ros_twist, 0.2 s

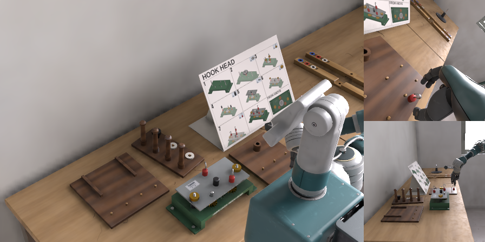R 326 -423 78, 0 0 -100, 17 -99 0, 52, tips 15 13 124, 24 80 125, 6 80 125, -10 40 66, -21 39 59. Base. Camera -320 701 1300, 56 -51 -65, -66 -75 2

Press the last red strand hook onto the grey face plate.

twist: {linear: {x: -0.002, y: -0.001, z: -0.073}, angular: {x: 0.00, y: 0.00, z: 0.00}}
gripper: {position: 0.043}
thumb: {thumb_x: 0.000, thumb_y: 0.012, thumb_z: 0.000}
index: {index_x: 0.000, index_y: -0.013, index_z: 0.000}
middle: {middle_x: 0.000, middle_y: -0.013, middle_z: 0.000}
ring: {ring_x: 0.000, ring_y: 0.000, ring_z: 0.000}
little: {little_x: 0.000, little_y: 0.000, little_z: 0.000}
cmd_vel: {linear: {x: 0.000, y: 0.000}, angular: {z: 0.00}}
